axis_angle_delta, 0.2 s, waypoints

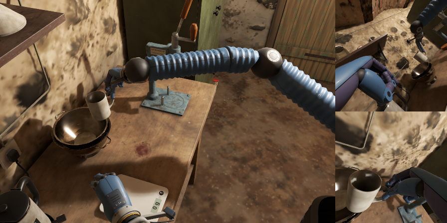R 1067 -164 1129, 31 5 -95, 71 -68 19, 5, tips 15 32 144, 25 50 143, 6 54 142, -9 35 58. L 859 263 1194, 58 -40 -71, -58 41 -71, 0, tips 22 -47 90, 16 -42 142, 7 -34 81, -8 -31 71. Camera 566 615 1864, 23 -70 -68, -95 -32 1

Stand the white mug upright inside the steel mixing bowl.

right position: 3.4 2.6 -0.7; rotation: 0.31 -0.93 0.21 2.5; gripper: 0.0; thumb: 0.5 3.7 -0.7; index: -0.8 -2.5 -1.4; middle: -0.1 -1.8 -1.0; ring: 0.0 0.0 0.0
left position: 0.0 0.0 0.0; thumb: 0.0 0.0 0.0; index: 0.0 0.0 0.0; middle: 0.0 0.0 0.0; ring: 0.0 0.0 0.0
